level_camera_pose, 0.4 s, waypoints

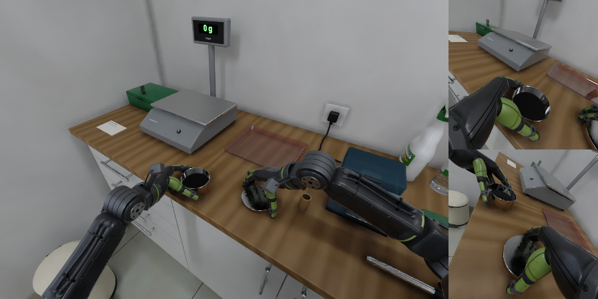R 100 476 382, -14 99 -3, -50 -4 86, 96, tips 15 -17 120, 21 110 122, 4 111 123, -13 111 120, -27 106 101. L -102 465 433, 73 61 30, 35 4 -94, 96, tips 15 12 123, 23 -106 124, 6 -106 125, -10 -40 66, -21 -39 60. Camera 487, 0 61 79, 100 0 0
R525619345486599497450496586096t500500500i500500500m500500500r500500500l500500500 L475616358573561530535504406096t500500500i500500500m500500500r500500500l500500500

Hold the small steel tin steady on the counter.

R525618345486599496450497587096t500508504i500491503m500491502r500492503l500489505 L475616358573561530535504406085t500490501i501512501m500509500l500499501
